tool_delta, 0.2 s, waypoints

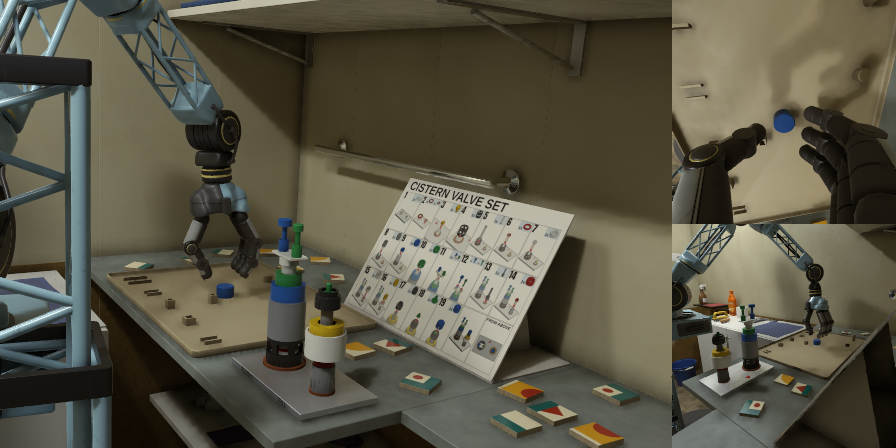R -207 379 1413, 10 99 4, 90 -10 42, 48, tips 0 -37 176, 30 34 178, 0 34 178, -30 34 178. Base. Camera 447, 1 19 98, 100 -6 0

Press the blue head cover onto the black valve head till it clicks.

R500500502500500500501t500500500i500500500m500501500r500500500 B500500500
